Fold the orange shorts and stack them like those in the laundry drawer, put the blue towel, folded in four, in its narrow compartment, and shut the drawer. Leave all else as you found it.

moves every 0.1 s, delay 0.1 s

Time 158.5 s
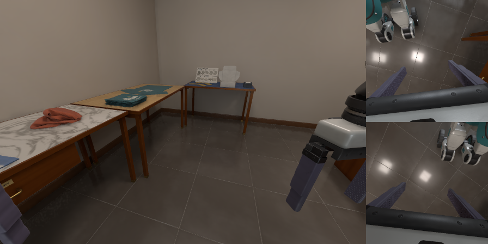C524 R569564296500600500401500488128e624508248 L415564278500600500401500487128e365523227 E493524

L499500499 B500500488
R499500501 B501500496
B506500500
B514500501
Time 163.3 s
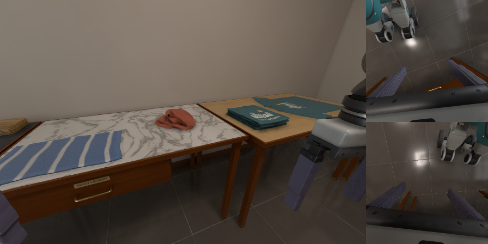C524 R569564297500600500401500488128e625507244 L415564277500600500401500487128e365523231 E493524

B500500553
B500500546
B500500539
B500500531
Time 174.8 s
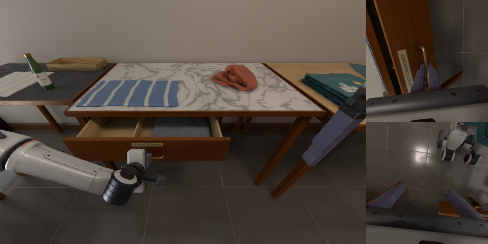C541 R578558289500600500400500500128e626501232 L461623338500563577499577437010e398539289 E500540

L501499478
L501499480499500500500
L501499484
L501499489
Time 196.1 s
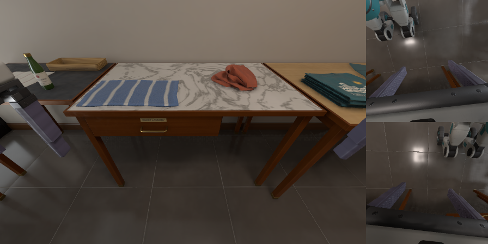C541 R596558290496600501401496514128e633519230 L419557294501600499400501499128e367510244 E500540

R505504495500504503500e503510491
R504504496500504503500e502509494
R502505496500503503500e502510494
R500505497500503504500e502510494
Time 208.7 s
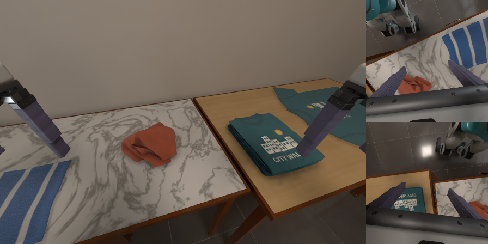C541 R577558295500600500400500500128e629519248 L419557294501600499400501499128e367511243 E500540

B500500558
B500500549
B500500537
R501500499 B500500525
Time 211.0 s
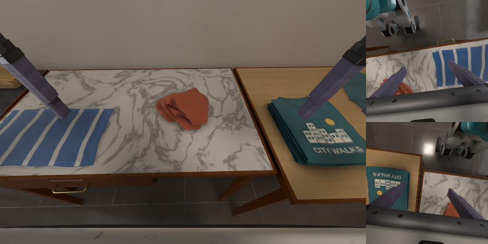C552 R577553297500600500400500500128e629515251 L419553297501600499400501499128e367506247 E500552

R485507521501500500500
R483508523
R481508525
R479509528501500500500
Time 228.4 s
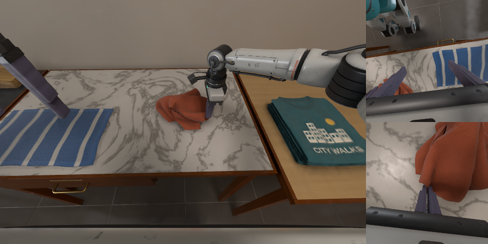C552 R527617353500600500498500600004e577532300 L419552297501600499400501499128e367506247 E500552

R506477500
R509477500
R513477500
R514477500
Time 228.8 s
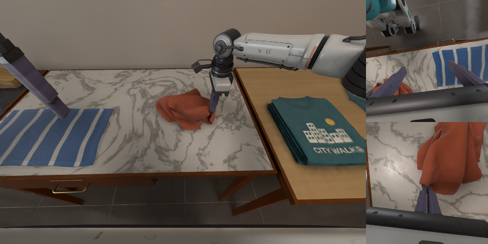C552 R530607353500600500498500600004e580527299 L419552297501600499400501499128e367506247 E500552

R514477501
R514477501
R514478500
R514478500
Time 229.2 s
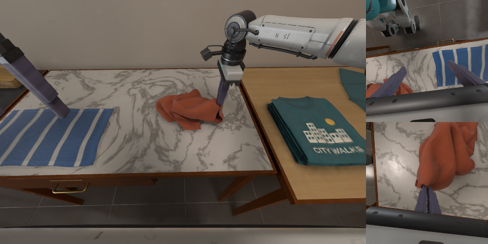C552 R536597353500600499498501600004e585522297 L419553297501600499400501499128e367506247 E500552

R514477500
R514477500
R514477501500500499500
R514477501
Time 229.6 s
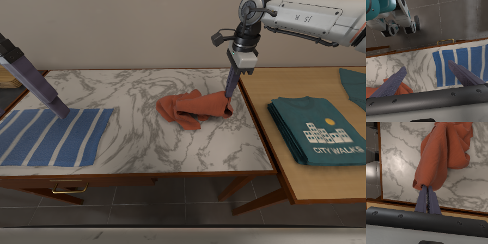C552 R542587353500600499498501600004e589518295 L419553297501600499400501499128e367506247 E500552

R514477500
R514477500
R514477500
R514477501
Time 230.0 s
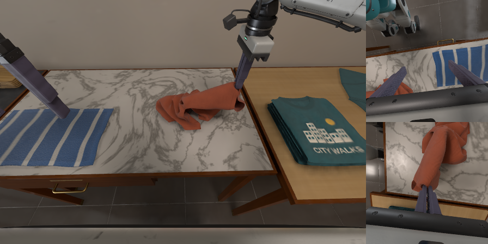C552 R548577353501600499498501600004e591514293 L419553297501600499400501499128e367506247 E500552

R514477501e503488495
R514478500e503489495
R513479500e502490496
R508487500
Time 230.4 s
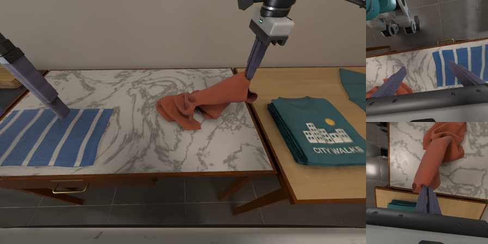C552 R554567353501600499498501600004e593510290 L419553297501600499400501499128e367506247 E500552

hold
R500500500
hold
hold
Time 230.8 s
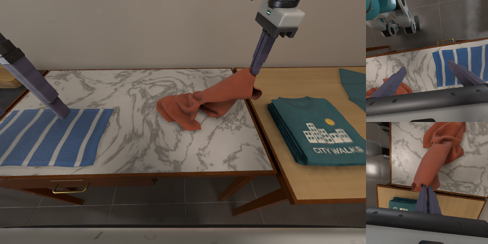C552 R556564353501600499498501600004e593508290 L419553297501600499400501499128e367506247 E500552

hold
hold
hold
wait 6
L504503503500496500497
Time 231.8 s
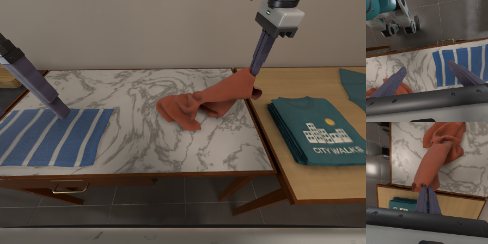C552 R556564353501600499498501600004e593508290 L419553297501600499400501499128e367506247 E500552

L507507507500493500493
L509509509500491500500
L510509510500489500490
L512510510500488500500
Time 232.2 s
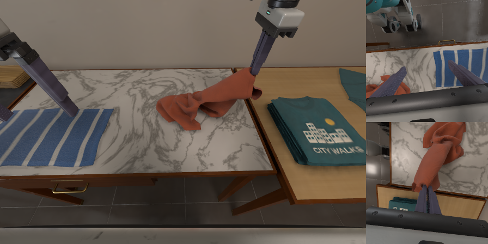C552 R556564353501600499498501600004e593508290 L422555299501600499400501490128e368505249 E500552

L513511511500488500496
L513512512500487500500
L513513513501486500496
L514513514501485500500
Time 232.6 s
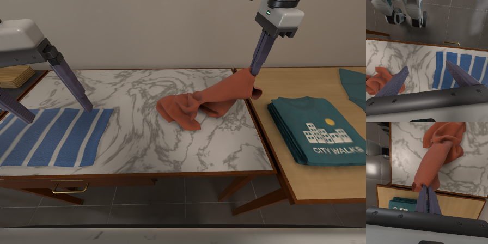C552 R556564353501600499498501600004e593508290 L427560304501600499404500471114e372502255 E500552

L516514514500485499497e512491514
L517515515500484499500
L517515516501483500496
L517516516500482500500
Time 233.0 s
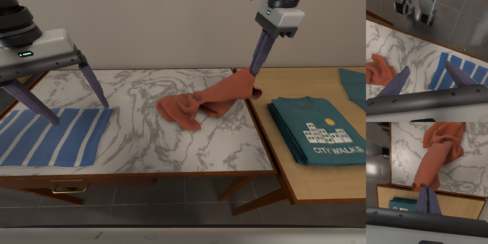C552 R556564353501600499498501600004e593508290 L434566311501600499413501450107e377498261 E500552

L517516517500482500497
L518516517501482500500
L519517517501481500496
L519517518500481500500e520496519
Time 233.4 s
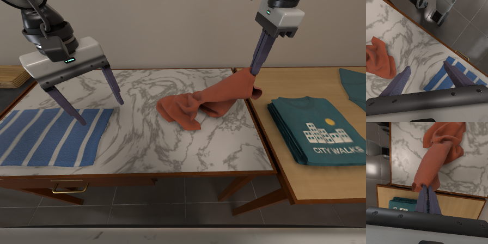C552 R556564353501600499498501600004e593508290 L441573318501600499430500428100e384497270 E500552

L519517518500481500497
L519517518501480500500
L519518518501480499496
L519518518501481499500
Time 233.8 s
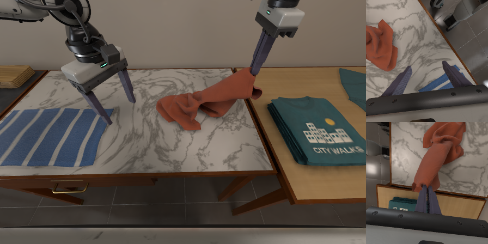C552 R556564353501600499498501600004e593508290 L450581326500600499455500411093e394496279 E500552

L519518518500481500496
L520517517500481500500
L519517517501481500497e525503515
L518516517501481500500
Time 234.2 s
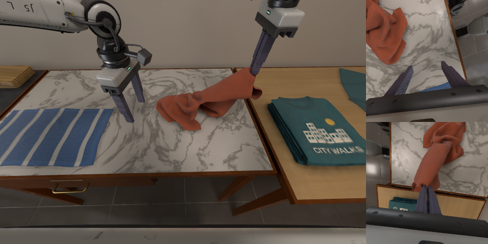C552 R556564353501600499498501600004e593508290 L458589333500600499482499402085e404498287 E500552

L518516517501482500496
L518516516500483500500e519514514
L517516516500483500497e516518513
L516515516501483500500e517517512
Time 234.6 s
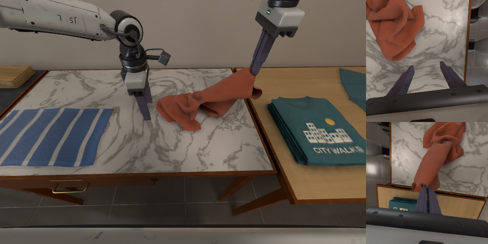C552 R556564353501600499498501600004e593508290 L466596341500600500510500401078e414502293 E500552

L515514515501484500496e518514510
R500499500 L515513514501485499500e519510508
L514513513500486500497
L513512512500487500500
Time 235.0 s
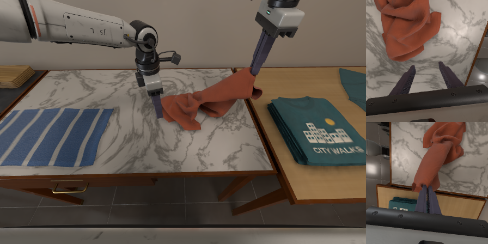C552 R556564353501600499498501600004e593508290 L473602347500600500535500406071e422509298 E500552

L513511512501488500496
L511510511501488500500
L510510510500489500496
L510509509500490500500
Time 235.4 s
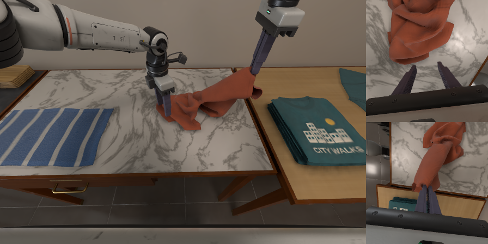C552 R556564353501600499498501600004e593508290 L478607352500600500552500414064e431514301 E500552

L509508507501492500500
L505504504501495500500
hold
hold
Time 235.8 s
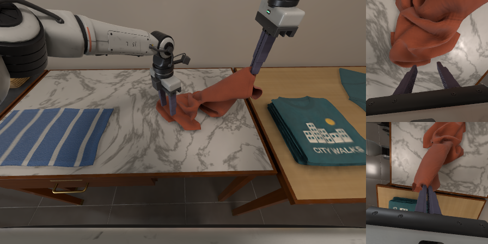C552 R556564353501600499498501600004e593508290 L482610355500600500562500421060e436517302 E500552

hold
R500500500 L498509500
L496519499
L496523498e494516502
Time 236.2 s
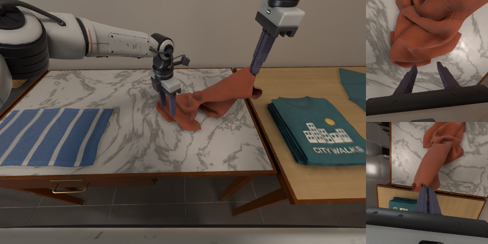C552 R556564353501600499498501600004e593508290 L481613355500600500562500421060e436518302 E500552

L497522497e494516502
L496522497
L497521498
L500515501
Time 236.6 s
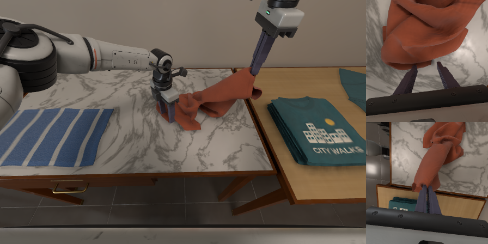C552 R556564353501600499498501600004e593508290 L480623354500600500562500421060e434525303 E500552

L504509503
L506506504
L505505504
L503503502
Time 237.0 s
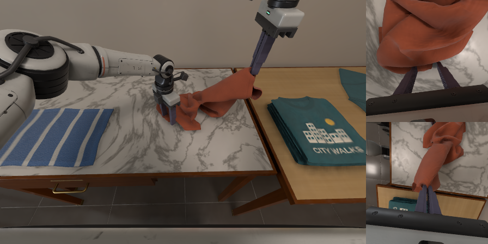C552 R556564353501600499498501600004e593508290 L481627355500600500562500421060e436529303 E500552

L502502500
hold
L500500500
hold
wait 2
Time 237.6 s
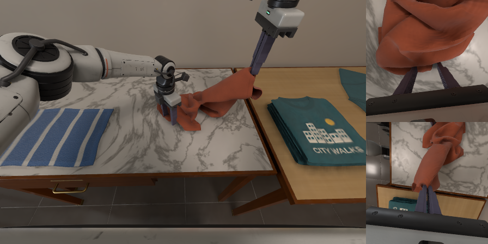C552 R556564353501600499498501600004e593508290 L482628355500600500562500421060e437530303 E500552

hold
L500501500
L500503500
L500504500
L500504500
hold
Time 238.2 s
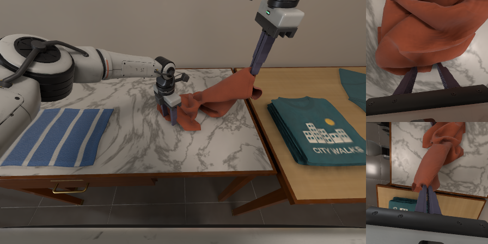C552 R556564353501600499498501600004e593508290 L482629356500600500562500421059e438531303 E500552

L500503500
hold
L500504500500501500490
L500504499500501500490
L500503499499500499490
L500503499499500499495
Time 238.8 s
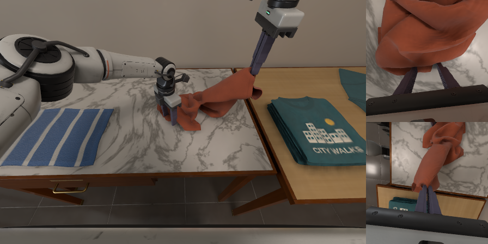C552 R556564354501600499498501600004e593508290 L482629356499600501561502421051e438530303 E500552

hold
L500504498
L500504498498500500490
hold
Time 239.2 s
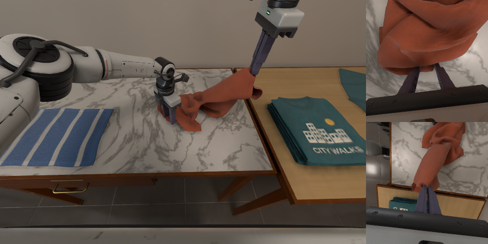C552 R556564354501600499498501600004e593508290 L482629356500600502562501421046e437530303 E500552

L501504498499500500497
hold
L501504497499501499490
hold
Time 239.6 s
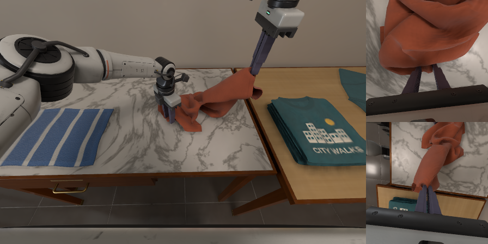C552 R556564354501600499498501600004e593508290 L482629356500600502562501421034e438531303 E500552

L500504498
hold
L500503498498500500490
L500503498499500500490
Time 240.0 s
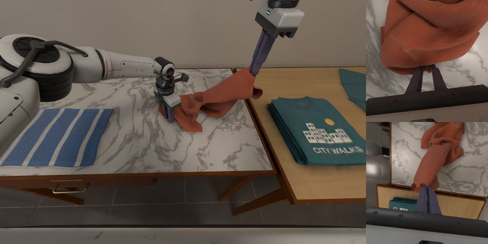C552 R556564354501600499498501600004e593508290 L482629356500600501561501421024e437531303 E500552

L501504498499500500496
hold
hold
hold
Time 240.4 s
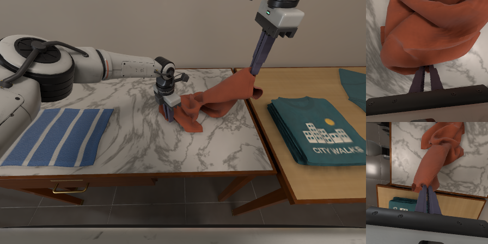C552 R556564354501600499498501600004e593508290 L482629356500600501562501421014e437531303 E500552

hold
L500503498
L500503498499500500494
L500503498499500500494
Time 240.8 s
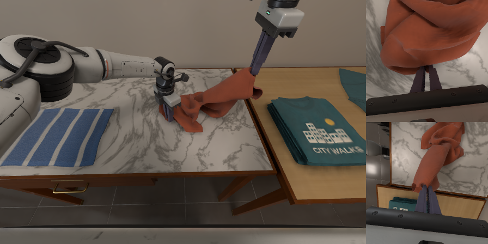C552 R556564354501600499498501600004e593508290 L482628356500600501562501421005e437531303 E500552

L501505497
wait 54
L499503498
L493497496
L487490493
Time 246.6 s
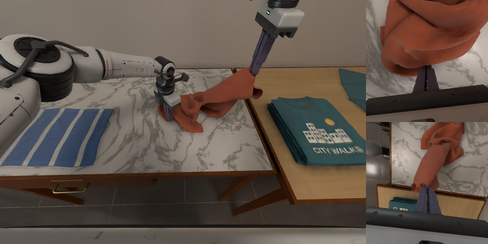C552 R556564353501600499498501600004e593508290 L482628356500600501562501421003e437531303 E500552

L483484493
L483481494499501500500
R499499499 L484480494499503500500
R499499498 L486478494499505500500
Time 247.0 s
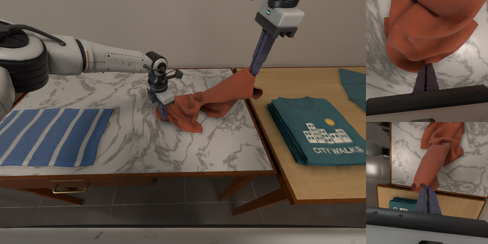C552 R556564353501600499498501600004e593508290 L475622353500600500561500421003e429524302 E500552

R498498497 L486476494500507500500
R498498496 L486475494500507500500
R498498496 L486476495499507500500
R497497495500500501500 L487476495499507500500
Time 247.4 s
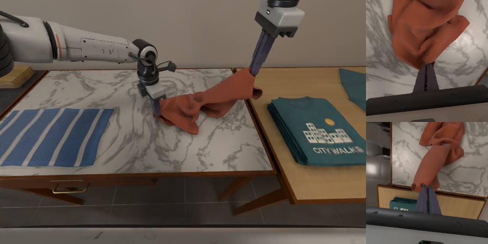C552 R555563352501600499498501600004e594508289 L469612351500600500554500416003e421517300 E500552

R497497495 L487476494500507500500
R497497495 L486476494500507500500
R497498494 L486476494499507500500
R497498494 L487476495499507500500
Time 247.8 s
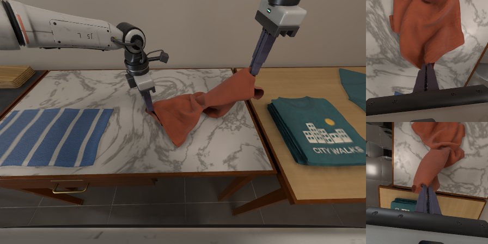C552 R554562350500600499498501600004e595507289 L463602348501600500544500410003e414511296 E500552

R497497494 L487476495500507501500
R496497494 L486477494500507501500e489486490
R496497494 L486476494500507500500
R497497494 L486476494499507500500
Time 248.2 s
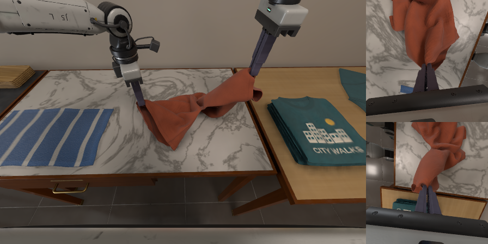C552 R553561348500600499498501600004e596507288 L457591346500600500534500406003e408505292 E500552

R497496495 L487476494499507500500
R497496495 L487476495500507500500
R496497494 L486476495500507500500
R496497494 L486476494500507500500
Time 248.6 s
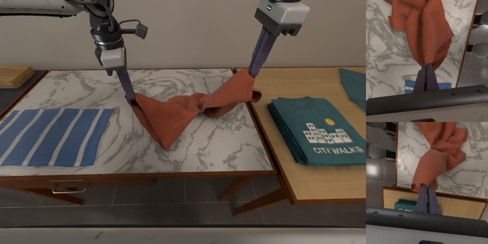C552 R551560345500600499498501600004e596506287 L450579343500600500523500403003e401500286 E500552

R497497495 L487476494500507501500
R498498496500500501500 L487476494499507501500
R498498496 L487477494499507500500
R497498496 L486476495500507500500e493491489
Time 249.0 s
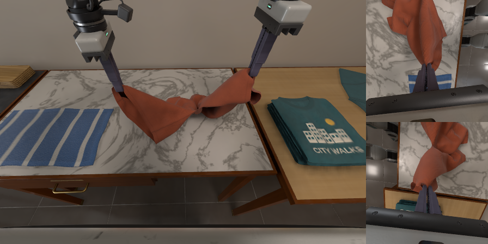C552 R550559343500600499498501600004e597505286 L445570341500600500513500401003e398498283 E500552

R497498496 L486476495500507500500
R498498497 L487477495500506500500
L492486497499504501500
hold
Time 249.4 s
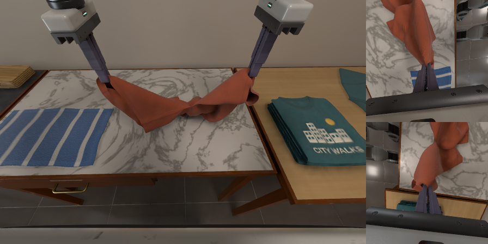C552 R549558341500600499498501600004e597505286 L440560339500600500503500400003e394495279 E500552

hold
L500500499500500500500
L500500499
hold
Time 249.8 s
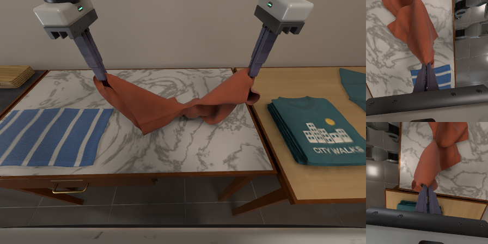C552 R549558341500600499498501600004e597505286 L439559338500600499502499400003e395495279 E500552

hold
hold
hold
hold
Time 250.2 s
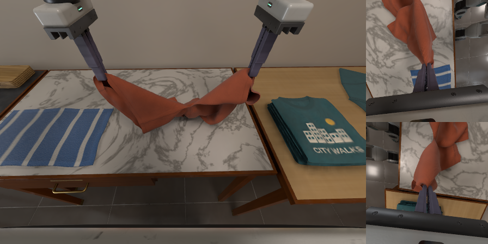C552 R549558341500600499498501600004e597505286 L439559338500600499502499400003e395495279 E500552

hold
hold
hold
hold
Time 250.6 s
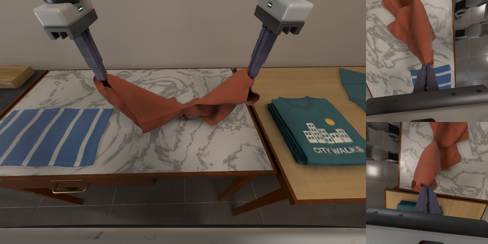C552 R549558341500600499498501600004e597505286 L439559338500600499502499400003e395495279 E500552

hold
hold
hold
R502491499502500500500 L499491499502500500500
